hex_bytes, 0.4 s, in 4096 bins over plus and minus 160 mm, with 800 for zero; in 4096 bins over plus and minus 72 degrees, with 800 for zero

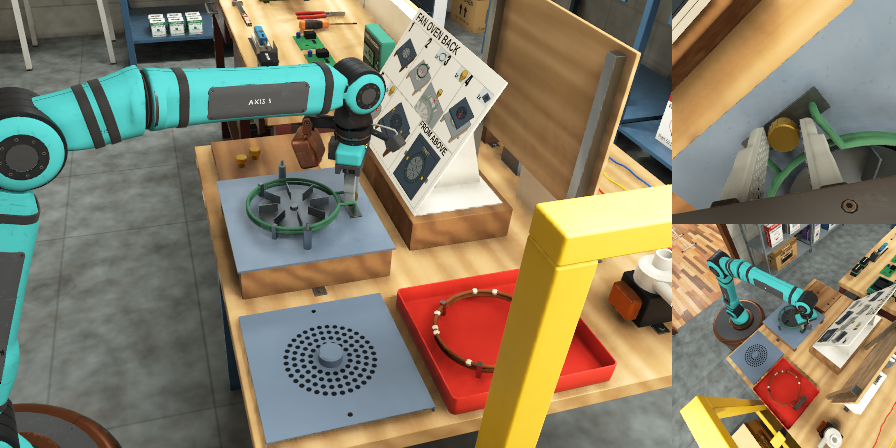R 49 698 1068, 0 100 0, -20 1 -98, 28. Camera 1649, 2 59 81, 100 -3 0

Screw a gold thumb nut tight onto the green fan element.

8038038058027FE7B1FEF
